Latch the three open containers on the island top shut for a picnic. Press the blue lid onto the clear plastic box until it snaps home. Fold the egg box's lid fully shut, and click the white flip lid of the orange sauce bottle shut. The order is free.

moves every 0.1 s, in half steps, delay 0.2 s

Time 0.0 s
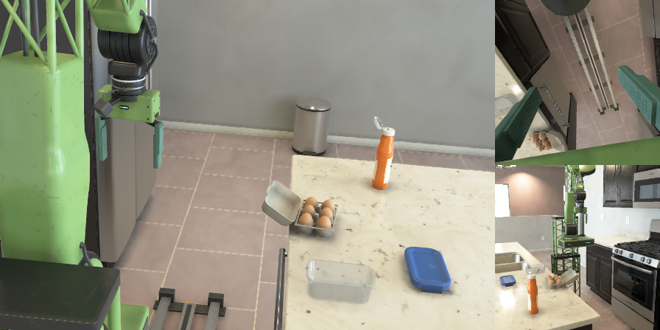C524 R448637543500600500402500520104e432484472

hold
B504500495
B513500484
B526500468
B539501453
B550502441
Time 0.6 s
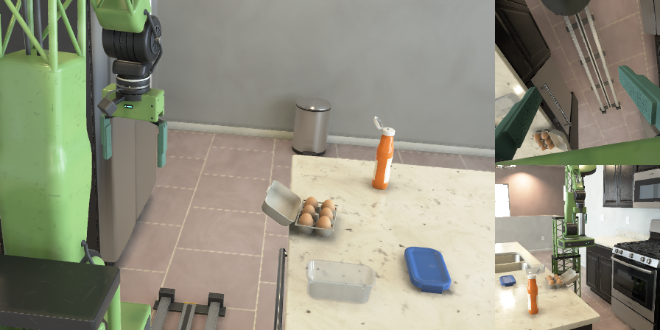C524 R453637547500600500403500524104e434484476

B556504434
B559508430
B557511430
B553512434
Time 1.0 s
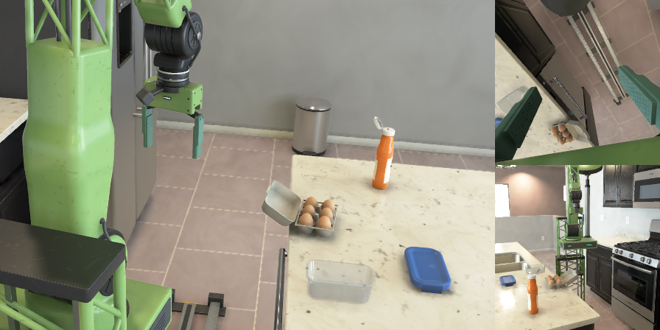C524 R472637565500600500409500542104e440484498

B546513442
B536513453
B523510468
B511505485
